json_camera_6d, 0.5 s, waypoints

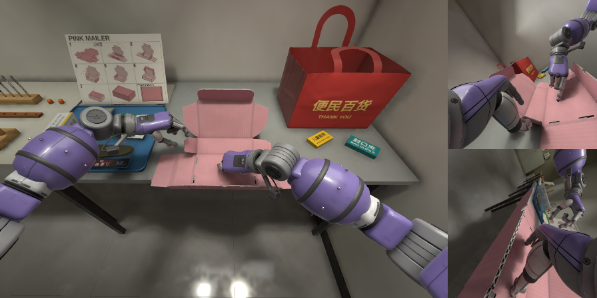R 36 64 601, 5 16 99, -99 -10 7, 63, tips 9 -6 124, 12 101 125, 6 44 71, -10 41 64. L -144 -34 573, 48 42 77, -79 59 16, 22, tips 15 -21 124, 15 -72 125, 7 -44 75, -10 -40 66. Base. Head 0 49. Camera 1264, 0 -66 -75
{"right": {"position": [0.036, 0.064, 0.601], "rotation": [-0.107, 0.983, -0.149, -0.993, -0.097, 0.070], "gripper": 0.063, "thumb": [0.009, -0.006, 0.124], "index": [0.012, 0.101, 0.125], "middle": [0.006, 0.044, 0.071], "ring": [-0.010, 0.041, 0.064]}, "left": {"position": [-0.144, -0.034, 0.573], "rotation": [0.387, 0.684, -0.618, -0.788, 0.594, 0.164], "gripper": 0.022, "thumb": [0.015, -0.021, 0.124], "index": [0.015, -0.072, 0.125], "middle": [0.007, -0.044, 0.075], "ring": [-0.010, -0.040, 0.066]}, "base": [0.000, 0.000, 0.000], "head": [-0.001, 0.849]}

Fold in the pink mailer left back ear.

{"right": {"position": [0.039, 0.070, 0.608], "rotation": [-0.108, 0.981, -0.161, -0.992, -0.096, 0.077], "gripper": 0.063, "thumb": [0.015, -0.007, 0.125], "index": [0.015, 0.100, 0.125], "middle": [0.006, 0.044, 0.072], "ring": [-0.010, 0.040, 0.065]}, "left": {"position": [-0.147, -0.034, 0.577], "rotation": [0.139, 0.881, -0.452, -0.833, 0.351, 0.428], "gripper": 0.022, "thumb": [0.015, -0.021, 0.124], "index": [0.015, -0.072, 0.125], "middle": [0.006, -0.044, 0.075], "ring": [-0.010, -0.040, 0.067]}, "base": [0.000, 0.000, 0.000], "head": [-0.002, 0.849]}
